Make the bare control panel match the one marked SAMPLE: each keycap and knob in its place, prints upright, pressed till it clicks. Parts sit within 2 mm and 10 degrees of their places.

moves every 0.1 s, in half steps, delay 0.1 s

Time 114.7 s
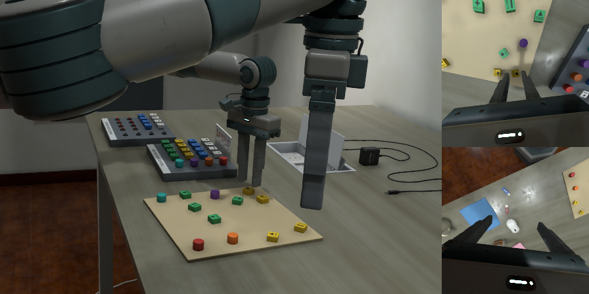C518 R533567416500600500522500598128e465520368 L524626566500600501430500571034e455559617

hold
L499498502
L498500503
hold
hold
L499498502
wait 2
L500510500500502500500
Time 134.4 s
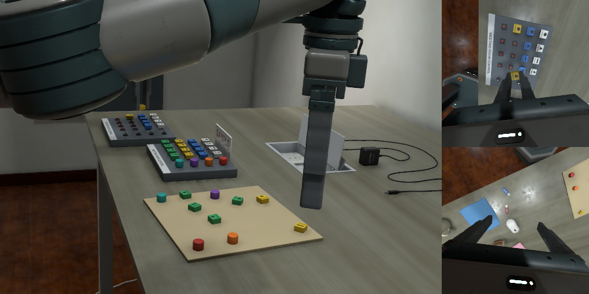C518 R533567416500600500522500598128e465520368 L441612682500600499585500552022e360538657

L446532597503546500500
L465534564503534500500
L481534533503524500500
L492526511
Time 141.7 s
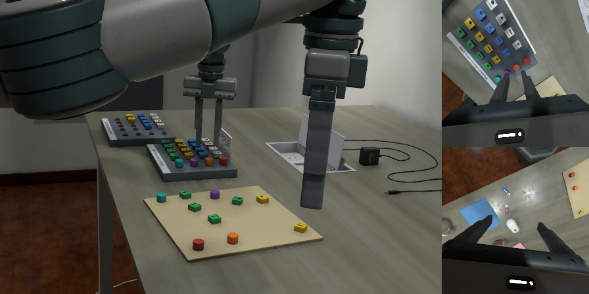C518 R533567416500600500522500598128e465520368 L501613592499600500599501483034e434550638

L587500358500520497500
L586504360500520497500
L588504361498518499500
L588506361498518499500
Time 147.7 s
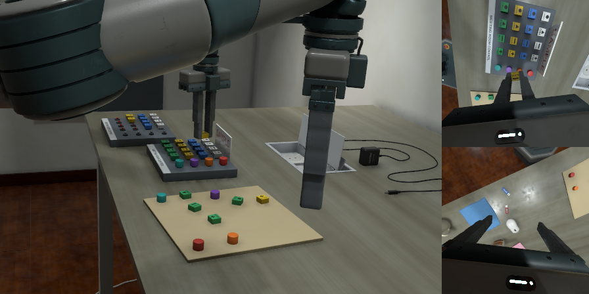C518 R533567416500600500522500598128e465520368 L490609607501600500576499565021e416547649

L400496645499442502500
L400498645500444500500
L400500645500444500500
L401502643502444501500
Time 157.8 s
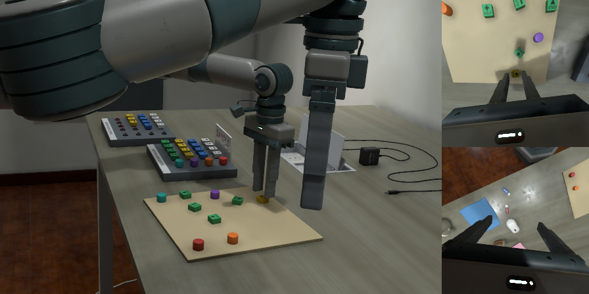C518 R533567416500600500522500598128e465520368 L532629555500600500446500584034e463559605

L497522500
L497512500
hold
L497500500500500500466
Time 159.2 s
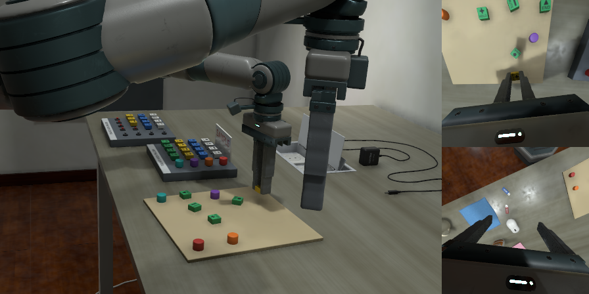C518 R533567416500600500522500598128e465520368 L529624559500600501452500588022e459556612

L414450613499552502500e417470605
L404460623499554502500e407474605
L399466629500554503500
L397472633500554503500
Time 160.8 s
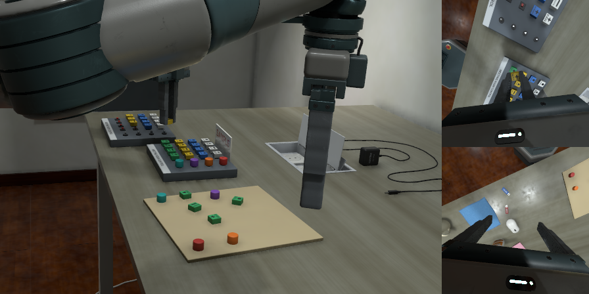C518 R533567416500600500522500598128e465520368 L464611644500600500568500573022e377542658

L399510627500554500500
L404514620503554500500
L416518607503550500500e434488496
L429524589503544500500e452496497
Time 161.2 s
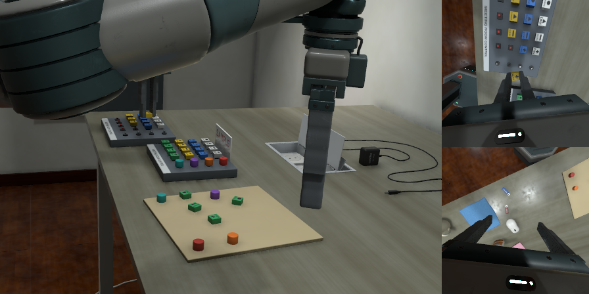C518 R533567416500600500522500598128e465520368 L447614666500600499587500548022e361538658

L453530560502532501500
L473532533502522501500
L489526512
L496516502501506498500
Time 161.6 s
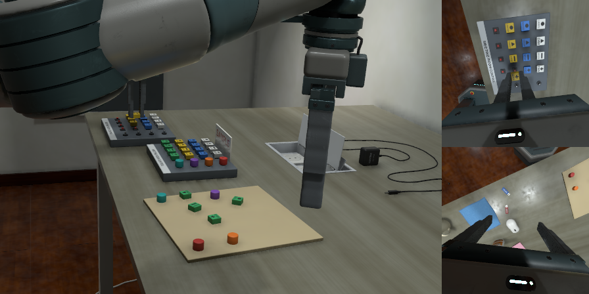C518 R533567416500600500522500598128e465520368 L440619676499600500595501532022e358538657

hold
hold
hold
hold
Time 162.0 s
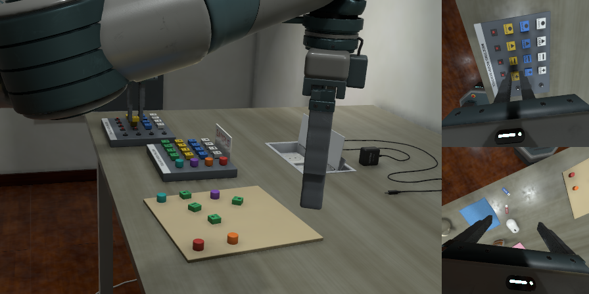C518 R533567416500600500522500598128e465520368 L440621676500600500595500530022e358538657

L500510497
L500522497
L500526497
L498522499
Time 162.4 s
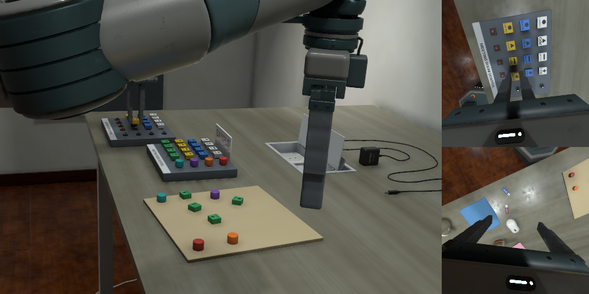C518 R533567416500600500522500598128e465520368 L440624676500600500595500530022e359538657

L498514499
L498508499
hold
L500500497500500500510
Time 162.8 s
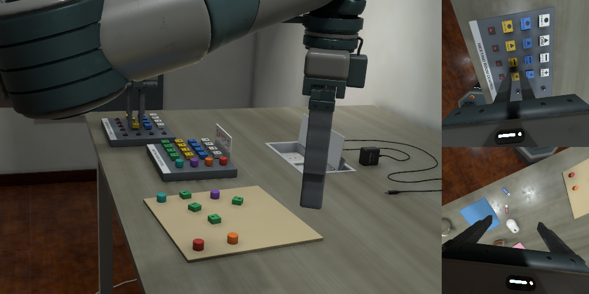C518 R533567416500600500522500598128e465520368 L440626676500600500595500530022e359538657

L500498497500500500507
hold
hold
L498494499
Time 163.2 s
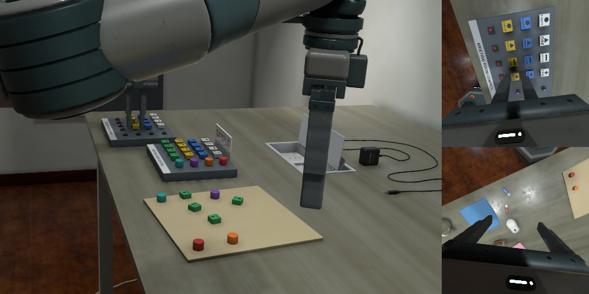C518 R533567416500600500522500598128e465520368 L440626676500600500595500530029e359538657

L497482498
L497470498
L497472498
L498480499
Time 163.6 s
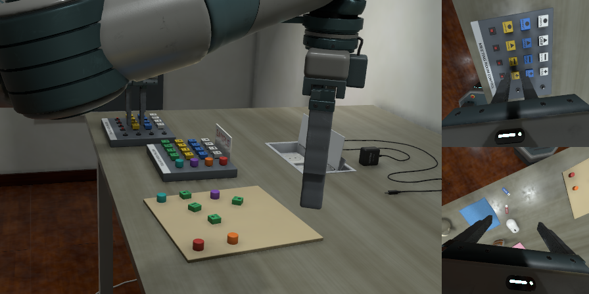C518 R533567416500600500522500598128e465520368 L440623676500600500595500530029e358538657

hold
hold
hold
L498498499500500500481
hold
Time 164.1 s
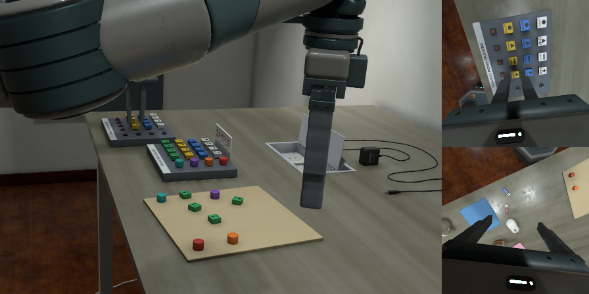C518 R533567416500600500522500598128e465520368 L440622676500600500595500530029e358538657

hold
hold
hold
L500504497
L500510497
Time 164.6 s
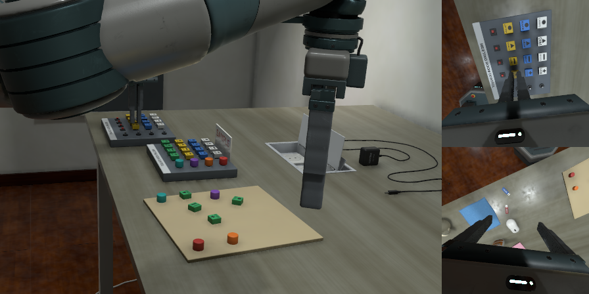C518 R533567416500600500522500598128e465520368 L440622676500600500595500530009e358538657

L498516499
L498516499
L498516499
L498520499
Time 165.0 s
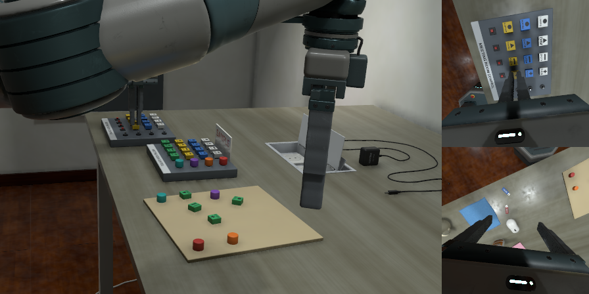C518 R533567416500600500522500598128e465520368 L440624676500600500595500530009e359538657

hold
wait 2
L500500497
L502482491
L517468467500496500500
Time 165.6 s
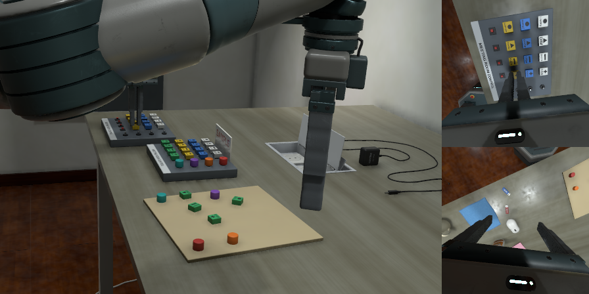C518 R533567416500600500522500598128e465520369 L440624676500600500595500530009e359538657

L535458439501488498525
L552460406500480500500
L567468386500474500500
L579476369500472500500
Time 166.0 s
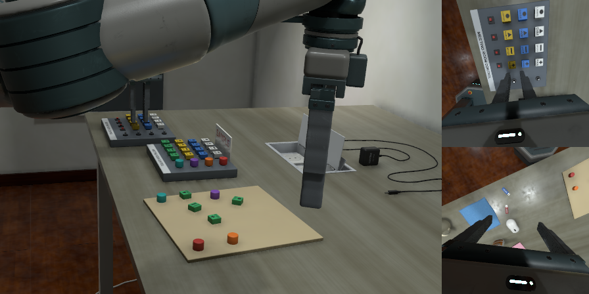C518 R533567416500600500522500598128e465520368 L446619665500600500593500537034e363539658

L585482359500470500500
L588484351500470500500
L587486348498470499500e621524495
L589488349498470499500e630522486
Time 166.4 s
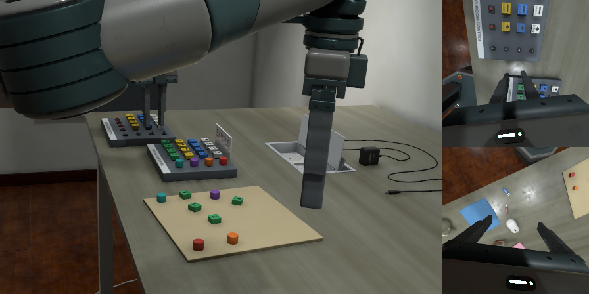C518 R533567416500600500522500598128e465520368 L461616642500600501585500553034e380543658

L589492349498470499500e638520478
L590496348499470502500
L590496348500468500500
L589498347500468500500
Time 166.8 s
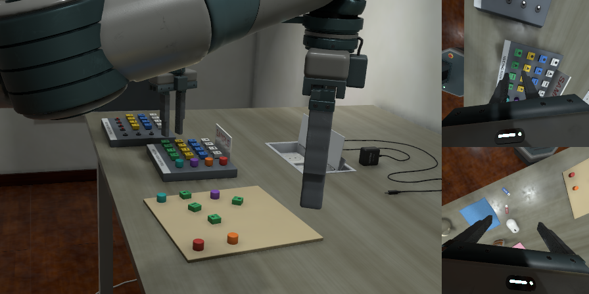C518 R533567416500600500522500598128e465520368 L476615617500600501574500567034e403546653

L589500347498468499500
L587502348498470499500e650518425
L589504349498470499500
L589508349498470499500
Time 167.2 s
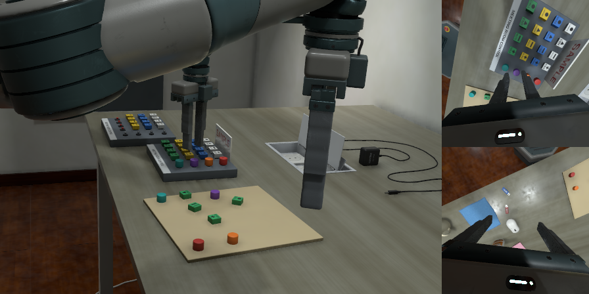C518 R533567416500600500522500598128e465520368 L492615592500600500561500579034e428550642

L589510349498470499500
L584514356500470500500
L580516365501470498500
L570524382500472497500e588518401
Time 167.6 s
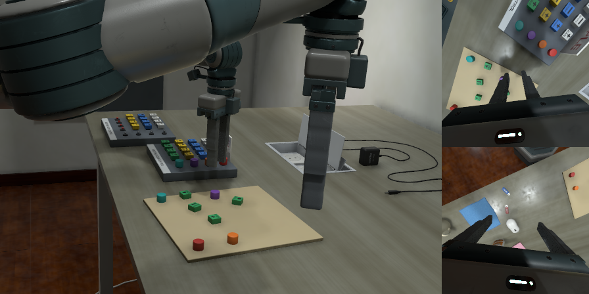C518 R533567416500600500522500598128e465520368 L507617567499600500546500589034e449553624

L557530403500476497500e567518416
L535534436500482497500
L518534466500488497500
L506528489
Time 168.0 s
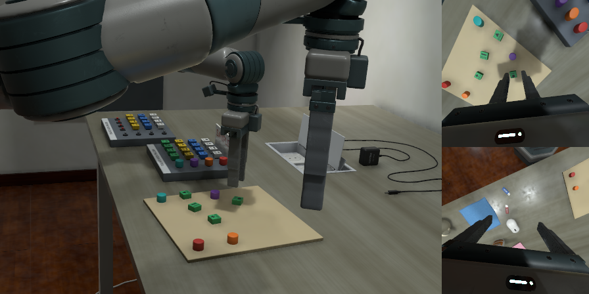C518 R533567416500600500522500598128e465520368 L516623552499600501534499594034e458556613

L500518497
L500508500
hold
hold
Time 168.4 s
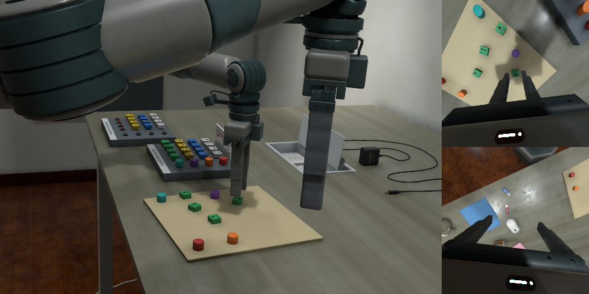C518 R533567416500600500522500598128e465520368 L517626551500600500532500595034e458558613

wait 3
L498498503
L496500505
hold
hold
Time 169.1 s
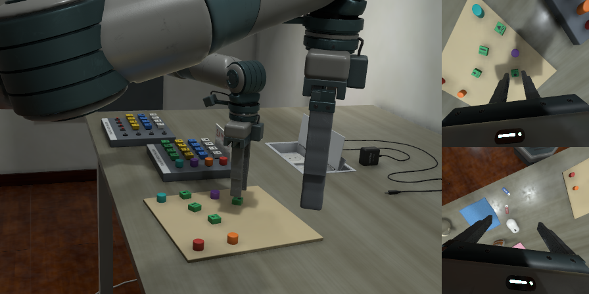C518 R533567416500600500522500598128e465520368 L517626551500600500532500595034e458558613

hold
hold
L498510499
L498520499
L498530499
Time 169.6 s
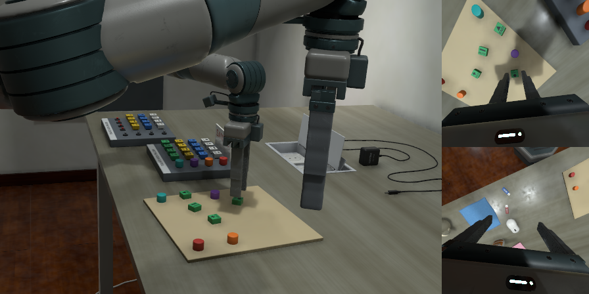C518 R533567416500600500522500598128e465520368 L517627551500600500532500595034e458559613

L498530499
L498522499
L497512500
hold
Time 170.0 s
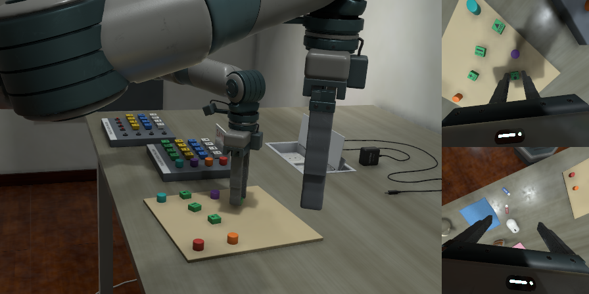C518 R533567416500600500522500598128e465520368 L517632551500600500532500595034e458561612

L497500500500502500466
hold
hold
L499498502500500500500
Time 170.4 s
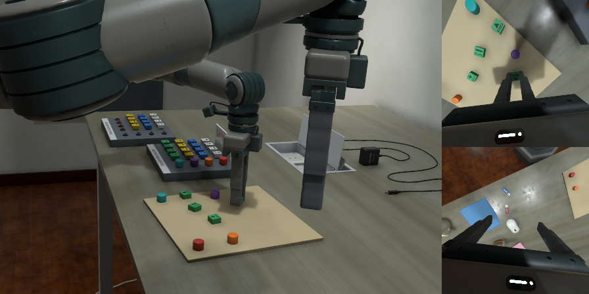C518 R533567416500600500522500598128e465520368 L517632551500600500533500594021e458561612

L499496502
L497482500
L495466504
L486446519500496500500
L472434541500494500500
